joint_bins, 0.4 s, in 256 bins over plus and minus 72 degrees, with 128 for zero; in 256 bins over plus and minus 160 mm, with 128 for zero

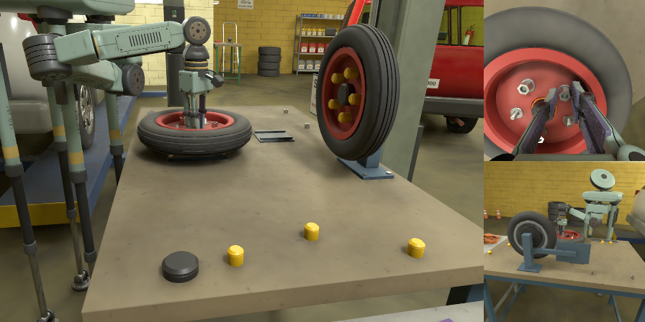R joints 99 103 -71 119 -69 100 50, 541 -233 98, 0 0 -100, -43 -90 0, 25. Torso joints 618. Base. Camera 781 -1169 357, -11 93 -35, 99 13 3

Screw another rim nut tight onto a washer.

128 129 127 128 129 127 45 52 128 128 128 128
